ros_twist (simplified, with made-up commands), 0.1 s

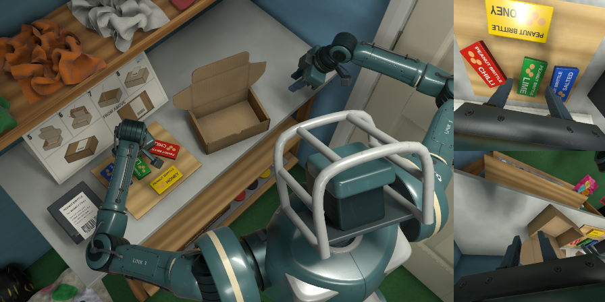R 531 -213 159, 29 38 -88, -80 60 -1, 34. L 527 284 46, 17 4 -98, -27 96 0, 64. Base. Camera -180 341 1360, 42 -21 -88, -39 -92 3

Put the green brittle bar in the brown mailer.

right_twist: {linear: {x: 0.000, y: 0.000, z: 0.000}, angular: {x: 0.00, y: 0.00, z: 0.00}}
right_gripper: {position: 0.034}
left_twist: {linear: {x: 0.018, y: 0.008, z: -0.066}, angular: {x: 0.00, y: 0.00, z: 0.00}}
left_gripper: {position: 0.061}
cmd_vel: {linear: {x: 0.000, y: 0.000}, angular: {z: 0.00}}
